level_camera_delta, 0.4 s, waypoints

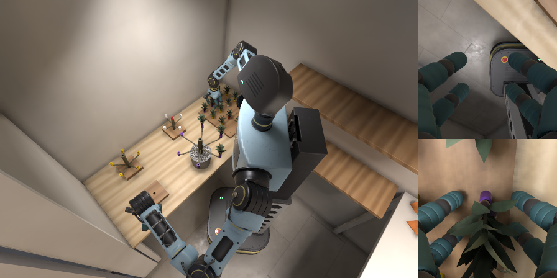R 41 1163 1075, 0 100 0, -71 0 70, 45, tips 19 -31 131, 19 31 131, -19 31 131, -19 -30 131. L -224 1007 256, 0 100 0, 11 0 99, 39, tips 19 27 131, 19 -28 131, -19 -28 131, -19 28 131. Base. Camera 1201, 1 83 56, 100 -1 0

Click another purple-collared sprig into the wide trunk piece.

R503506503500500500484t500509500i500492500m500492500r500507500 L500500500500500500501t500500500i500500501m500500501r500500500 B500500500
